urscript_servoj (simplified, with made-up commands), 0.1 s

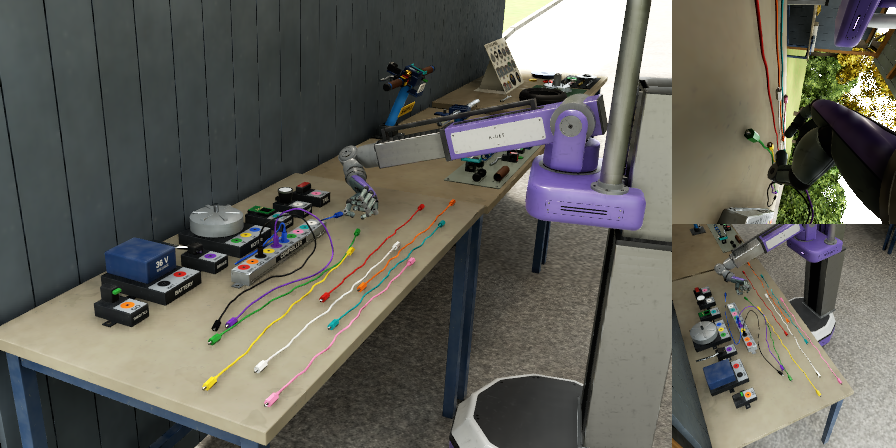R joints 8 73 194 -127 111 -6, 622 93 53, 21 78 -58, -95 31 7, 7, tips 17 29 104, 18 67 105, 6 36 86, -8 31 78, -18 32 70. Torso joints 693. Base. Camera 110 1986 805, 27 -89 -37, -96 -29 1
servoj([0.1416, 1.2729, 0.194, -2.2124, 1.9438, -0.0982])
rq_move(235)
set_thumb([0.017, 0.029, 0.104])
set_index([0.018, 0.067, 0.105])
set_middle([0.006, 0.036, 0.086])
set_ring([-0.008, 0.031, 0.078])
set_little([-0.018, 0.032, 0.070])
set_torso([0.693])
set_base([0.000, 0.000, 0.0000])

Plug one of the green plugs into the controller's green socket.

servoj([0.1465, 1.2410, 0.199, -2.2214, 1.9159, -0.1120])
rq_move(237)
set_thumb([0.017, 0.029, 0.103])
set_index([0.018, 0.065, 0.104])
set_middle([0.006, 0.036, 0.087])
set_ring([-0.008, 0.032, 0.078])
set_little([-0.018, 0.032, 0.071])
set_base([0.000, 0.000, -0.0001])
